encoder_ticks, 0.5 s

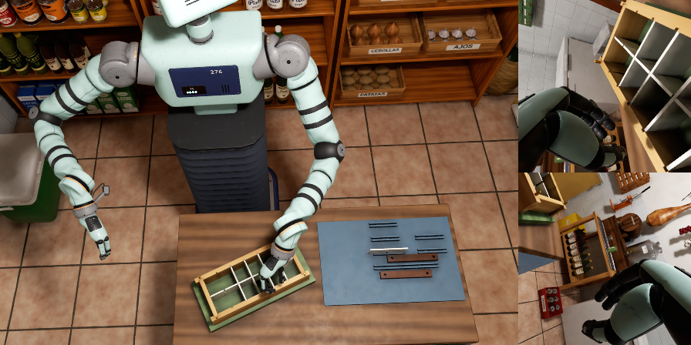R joints 11 62 -15 118 57 -57 17, 475 -321 203, 39 -16 -91, 79 56 24, 24, tips 13 21 105, 18 57 105, 3 57 105. L joints 35 27 -25 86 55 -72 -14, 576 166 133, 37 24 -90, -55 84 0, 20, tips 13 -23 105, 18 -56 106, 3 -56 106. Torso joints 399. Base. Camera 910 164 1487, -45 -2 -89, 4 100 -4
2176,2749,1876,3387,2695,1402,2243,24,13,21,105,18,57,105,3,57,105,2449,2355,1762,3026,2678,1234,1892,20,13,-23,105,18,-56,106,3,-56,106,399,0,0,2048

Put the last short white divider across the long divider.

2177,2749,1875,3386,2695,1401,2243,24,12,20,105,18,57,105,4,57,105,2342,2439,1857,3099,2596,1219,2015,21,13,-23,105,18,-56,106,3,-56,106,399,0,0,2048
